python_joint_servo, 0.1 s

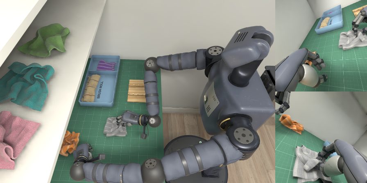R joints 74 10 -120 98 4 -98 128, 556 -27 817, 55 -10 -83, 80 -23 56, 0, tips 15 41 123, 23 56 124, 7 57 125, -10 43 56, -22 42 51. L joints 81 21 -111 30 -22 61 106, 687 172 851, -12 -22 -97, -47 87 -14, 16, tips 15 -31 125, 24 -62 125, 6 -62 125, -10 -40 66, -21 -39 59. Torso joints 676. Base. Camera 427 546 1840, 3 -63 -78, -100 -5 0
right.servo_j([1.294, 0.179, -2.103, 1.717, 0.074, -1.716, 2.226])
right.gripper.move(0.000)
right.move_thumb(0.015, 0.041, 0.123)
right.move_index(0.023, 0.056, 0.124)
right.move_middle(0.007, 0.057, 0.125)
right.move_ring(-0.010, 0.043, 0.056)
right.move_little(-0.022, 0.042, 0.051)
left.servo_j([1.413, 0.373, -1.945, 0.517, -0.383, 1.067, 1.855])
left.gripper.move(0.016)
left.move_thumb(0.015, -0.031, 0.125)
left.move_index(0.024, -0.062, 0.125)
left.move_middle(0.006, -0.062, 0.125)
left.move_ring(-0.010, -0.040, 0.066)
left.move_little(-0.021, -0.039, 0.059)
torso.move(0.676)
base.move(0.000, 0.000, 0.000)

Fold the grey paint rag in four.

right.servo_j([1.273, 0.191, -2.077, 1.710, 0.050, -1.711, 2.201])
right.move_thumb(0.016, 0.048, 0.120)
right.move_index(0.022, 0.051, 0.123)
right.move_middle(0.006, 0.052, 0.123)
right.move_ring(-0.010, 0.044, 0.055)
right.move_little(-0.021, 0.042, 0.051)
left.servo_j([1.411, 0.371, -1.945, 0.514, -0.383, 1.068, 1.853])
left.gripper.move(0.017)
left.move_thumb(0.015, -0.030, 0.125)
left.move_index(0.023, -0.063, 0.125)
left.move_middle(0.006, -0.063, 0.125)
torso.move(0.677)
